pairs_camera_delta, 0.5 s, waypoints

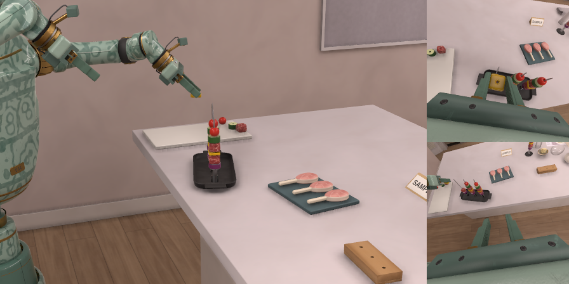R -290 -163 1588, 66 58 48, 38 28 -88, 34. L -53 -154 2041, 72 65 24, 3 32 -95, 32. Base. Camera 734, -1 -95 -32

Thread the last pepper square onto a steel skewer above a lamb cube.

R: position x=+0 y=+0 z=+0 | L: position x=+47 y=+7 z=+4 grip=-1
